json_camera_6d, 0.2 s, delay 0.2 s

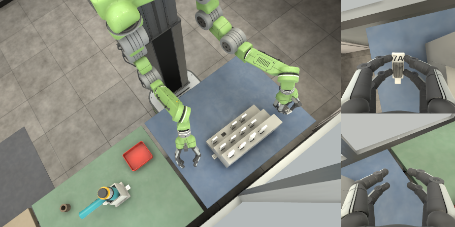R 85 234 1134, 15 92 36, -99 14 6, 40, tips 19 -28 146, 18 28 146, -18 28 146, -18 -28 146. L 580 -28 1202, 34 53 78, -88 47 5, 22, tips 19 19 146, 18 -19 146, -18 -19 146, -18 19 146. Base. Camera 1257, -13 -34 -93
{"right": {"position": [0.085, 0.234, 1.134], "rotation": [-0.004, 0.361, -0.932, -0.989, 0.139, 0.058], "gripper": 0.040, "thumb": [0.019, -0.028, 0.146], "index": [0.018, 0.028, 0.146], "middle": [-0.018, 0.028, 0.146], "ring": [-0.018, -0.028, 0.146]}, "left": {"position": [0.580, -0.028, 1.202], "rotation": [0.338, 0.700, -0.629, -0.879, 0.473, 0.054], "gripper": 0.022, "thumb": [0.019, 0.019, 0.146], "index": [0.018, -0.019, 0.146], "middle": [-0.018, -0.019, 0.146], "ring": [-0.018, 0.019, 0.146]}, "base": [0.000, 0.000, 0.000]}

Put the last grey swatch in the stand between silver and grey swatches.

{"right": {"position": [0.086, 0.235, 1.134], "rotation": [-0.003, 0.362, -0.932, -0.989, 0.139, 0.058], "gripper": 0.040, "thumb": [0.019, -0.028, 0.146], "index": [0.018, 0.028, 0.146], "middle": [-0.018, 0.029, 0.146], "ring": [-0.018, -0.028, 0.146]}, "left": {"position": [0.512, -0.041, 1.172], "rotation": [0.239, 0.497, -0.834, -0.837, 0.541, 0.083], "gripper": 0.008, "thumb": [0.019, 0.001, 0.139], "index": [0.018, 0.006, 0.135], "middle": [-0.018, 0.005, 0.135], "ring": [-0.018, -0.005, 0.135]}, "base": [0.000, 0.000, 0.000]}
